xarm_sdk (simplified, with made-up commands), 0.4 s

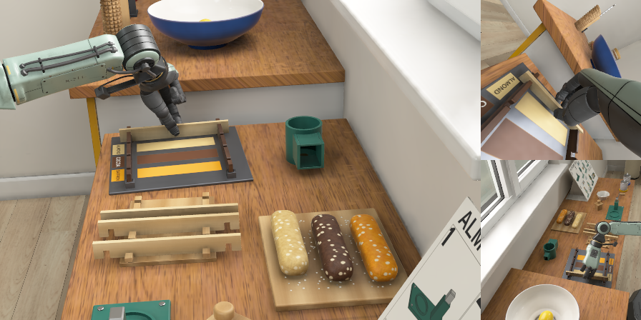R 577 192 838, 33 4 -94, 10 99 7, 3, tips 19 44 148, 31 67 150, 8 67 150, -14 52 68. Camera 384 -1215 1433, 21 88 -44, 97 -25 -4
arm.set_servo_cartesian([576.5, 192.5, 837.8, 175.5, 19.0, 172.9])
arm.set_gripper_position(24)
arm.move_thumb(18.8, 44.4, 148.2)
arm.move_index(31.0, 66.6, 149.8)
arm.move_middle(7.8, 67.1, 149.9)
arm.move_ring(-13.7, 51.9, 67.5)

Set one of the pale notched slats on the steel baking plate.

arm.set_servo_cartesian([576.5, 192.6, 831.7, 175.5, 19.0, 172.8])
arm.set_gripper_position(0)
arm.move_thumb(19.4, 55.5, 144.5)
arm.move_index(29.9, 61.9, 148.0)
arm.move_middle(7.7, 61.5, 147.2)
arm.move_ring(-13.7, 52.0, 67.6)
